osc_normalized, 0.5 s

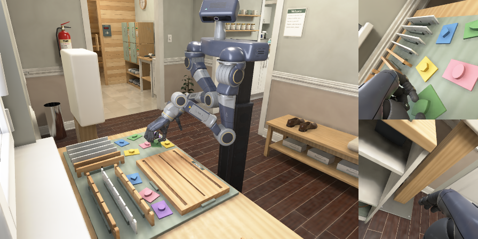R 211 -240 786, 0 0 -100, 100 0 0, 96, tips 15 -12 123, 21 106 124, 4 106 125, -13 107 122, -28 104 102. L 431 175 928, 2 12 -99, -99 13 0, 10, tips 18 -29 106, 18 -63 108, 6 -43 68, -9 -41 60, -21 -40 55. Base. Camera 656 1145 1448, -31 -87 -37, -94 33 1

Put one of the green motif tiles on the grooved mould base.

[0.000, 0.000, 0.000, 0.000, 0.000, 0.000, -1.00, 0.000, 0.000, 0.000, 0.000, 0.000, 0.000, 0.000, 0.000, 0.000, 0.000, 0.000, 0.000, 0.000, 0.000, 0.000, 0.028, 0.314, 0.029, -0.002, 0.004, -0.543, 0.84, 0.000, 0.000, 0.000, 0.000, 0.000, 0.000, 0.000, 0.000, 0.000, 0.000, 0.000, 0.000, 0.000, 0.000, 0.000, 0.000, 0.000, 0.000]
